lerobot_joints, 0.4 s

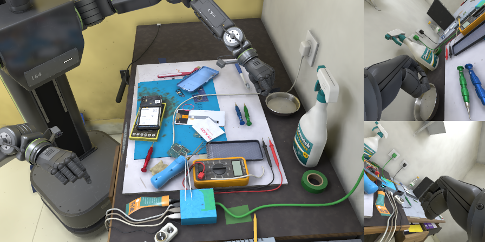R joints 23 40 -20 125 13 -51 34, 577 -188 117, 68 14 -72, 70 15 70, 0, tips 18 37 68, 15 40 104, 5 36 62, -8 34 55, -19 33 50. L joints 113 51 -140 71 -14 6 118, 700 381 74, 44 -1 -90, -85 33 -42, 0, tips 15 -33 90, 16 -43 91, 6 -37 53, -9 -36 47, -18 -35 43. Torso joints 541. Camera 1048 -332 707, -51 51 -69, 73 68 -5
{"right_j1.pos": 23.0, "right_j2.pos": 39.8, "right_j3.pos": -19.7, "right_j4.pos": 125.0, "right_j5.pos": 13.1, "right_j6.pos": -51.4, "right_j7.pos": 34.1, "right_grip.pos": 0, "right_thumb_x.pos": 17.5, "right_thumb_y.pos": 37.1, "right_thumb_z.pos": 67.6, "right_index_x.pos": 14.6, "right_index_y.pos": 40.2, "right_index_z.pos": 104.3, "right_middle_x.pos": 4.9, "right_middle_y.pos": 36.2, "right_middle_z.pos": 62.3, "right_ring_x.pos": -8.0, "right_ring_y.pos": 33.9, "right_ring_z.pos": 55.2, "right_little_x.pos": -18.9, "right_little_y.pos": 32.6, "right_little_z.pos": 50.3, "left_j1.pos": 112.7, "left_j2.pos": 51.1, "left_j3.pos": -140.1, "left_j4.pos": 71.2, "left_j5.pos": -13.8, "left_j6.pos": 5.7, "left_j7.pos": 118.2, "left_grip.pos": 0, "left_thumb_x.pos": 14.7, "left_thumb_y.pos": -32.8, "left_thumb_z.pos": 89.7, "left_index_x.pos": 16.1, "left_index_y.pos": -42.5, "left_index_z.pos": 91.1, "left_middle_x.pos": 5.6, "left_middle_y.pos": -37.4, "left_middle_z.pos": 53.0, "left_ring_x.pos": -8.6, "left_ring_y.pos": -35.7, "left_ring_z.pos": 47.2, "left_little_x.pos": -18.3, "left_little_y.pos": -35.0, "left_little_z.pos": 42.6, "t1.pos": 541.2}

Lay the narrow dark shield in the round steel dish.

{"right_j1.pos": 23.0, "right_j2.pos": 39.8, "right_j3.pos": -19.7, "right_j4.pos": 125.1, "right_j5.pos": 13.1, "right_j6.pos": -51.3, "right_j7.pos": 34.2, "right_grip.pos": 0, "right_thumb_x.pos": 17.5, "right_thumb_y.pos": 37.0, "right_thumb_z.pos": 67.9, "right_index_x.pos": 14.6, "right_index_y.pos": 39.8, "right_index_z.pos": 104.7, "right_middle_x.pos": 4.9, "right_middle_y.pos": 36.2, "right_middle_z.pos": 62.2, "right_ring_x.pos": -8.0, "right_ring_y.pos": 33.9, "right_ring_z.pos": 55.1, "right_little_x.pos": -18.9, "right_little_y.pos": 32.6, "right_little_z.pos": 50.3, "left_j1.pos": 100.0, "left_j2.pos": 40.1, "left_j3.pos": -132.6, "left_j4.pos": 40.1, "left_j5.pos": -23.3, "left_j6.pos": 30.0, "left_j7.pos": 121.7, "left_grip.pos": 0, "left_thumb_x.pos": 15.8, "left_thumb_y.pos": -38.1, "left_thumb_z.pos": 86.5, "left_index_x.pos": 17.4, "left_index_y.pos": -36.7, "left_index_z.pos": 87.3, "left_middle_x.pos": 5.6, "left_middle_y.pos": -37.4, "left_middle_z.pos": 52.9, "left_ring_x.pos": -8.9, "left_ring_y.pos": -35.1, "left_ring_z.pos": 47.0, "left_little_x.pos": -18.0, "left_little_y.pos": -35.0, "left_little_z.pos": 42.5, "t1.pos": 541.3}
